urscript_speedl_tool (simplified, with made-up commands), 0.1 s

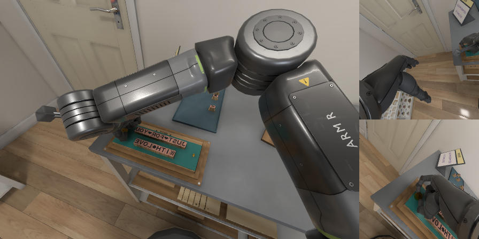R -157 377 268, 0 100 0, 5 0 100, 5, tips 8 33 107, 28 60 108, 7 45 70, -10 42 62, -21 41 57. L -379 129 114, 0 100 0, 20 0 -98, 96, tips 15 12 123, 21 -106 124, 4 -106 125, -13 -107 122, -28 -104 102. Base. Head -12 35. Camera 405, 4 75 66, 100 -5 0

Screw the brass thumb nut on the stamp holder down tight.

right: speedl(in_tool([0.000, 0.000, 0.000, 0.00, 0.00, 0.00]), a=5)
right: rq_move(255)
right: set_thumb([0.017, -0.003, 0.001])
right: set_index([0.000, 0.000, 0.000])
right: set_middle([0.000, 0.000, 0.000])
right: set_ring([0.000, 0.000, 0.000])
right: set_little([0.000, 0.000, 0.000])
left: speedl(in_tool([0.000, 0.000, 0.000, 0.00, 0.00, 0.00]), a=5)
left: rq_move(0)
left: set_thumb([0.000, 0.000, 0.000])
left: set_index([0.000, 0.000, 0.000])
left: set_middle([0.000, 0.000, 0.000])
left: set_ring([0.000, 0.000, 0.000])
left: set_little([0.000, 0.000, 0.000])
set_base([0.000, 0.000, 0.00])
set_head([0.00, 0.00])
